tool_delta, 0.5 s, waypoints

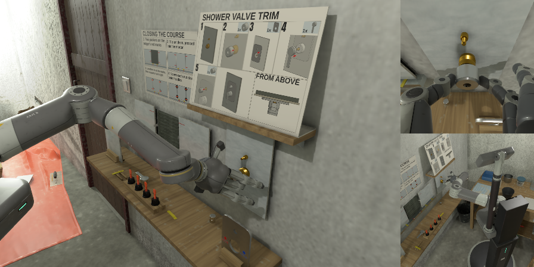R 109 473 790, 62 49 61, 64 13 -75, 40, tips 0 -33 175, 30 95 177, 0 31 178, -30 95 176. Base. Camera 749, 0 37 93, 100 0 0

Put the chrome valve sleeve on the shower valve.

R504499509499501499485t500521493m500468488 B500500500
